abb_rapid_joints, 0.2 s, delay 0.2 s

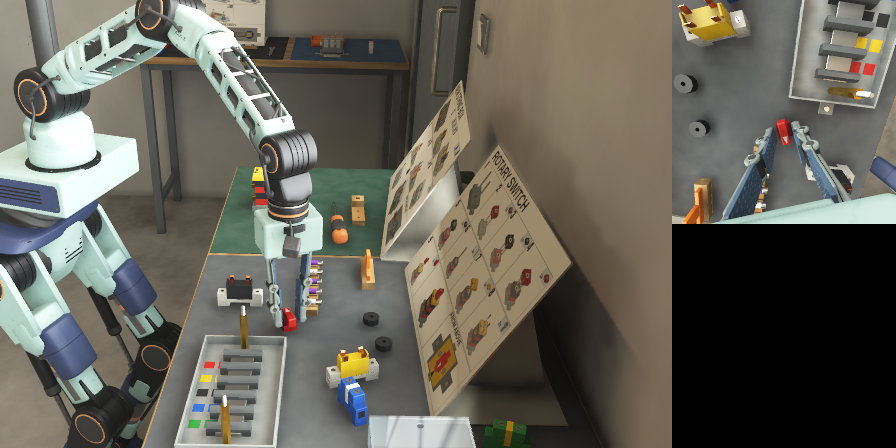R joints 8 56 -23 69 23 60 17, 611 -217 34, 0 1 -100, -77 -64 0, 29. Torso joints 367. Base. Camera 956 -1118 681, -25 86 -45, 96 30 2
MoveAbsJ [7.7,55.8,-23.4,69.4,22.7,59.6,17.0], vmax, fine, tool0;
g_MoveTo 28.5;
Set_torso [366.6];
Set_base [0.0,0.0,0.0];

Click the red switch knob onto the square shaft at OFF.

MoveAbsJ [7.7,55.7,-23.4,69.4,22.6,59.7,17.0], vmax, fine, tool0;
g_MoveTo 1.0;
